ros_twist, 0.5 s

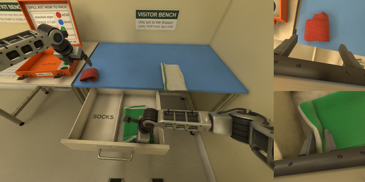R 324 -6 711, 1 22 -97, 100 -5 0, 26. L 636 316 946, 44 -2 -90, -5 -100 0, 105. Base. Head 0 48. Camera 119 0 1294, 67 0 -74, 0 -100 0

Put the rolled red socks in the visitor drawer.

right_twist: {linear: {x: 0.033, y: -0.025, z: 0.147}, angular: {x: -0.07, y: -0.18, z: 0.00}}
right_gripper: {position: 0.026}
left_twist: {linear: {x: 0.000, y: 0.000, z: 0.000}, angular: {x: 0.00, y: 0.00, z: 0.00}}
left_gripper: {position: 0.105}
cmd_vel: {linear: {x: 0.000, y: 0.000}, angular: {z: 0.000}}
head: {pan: 0.00, tilt: 0.00}
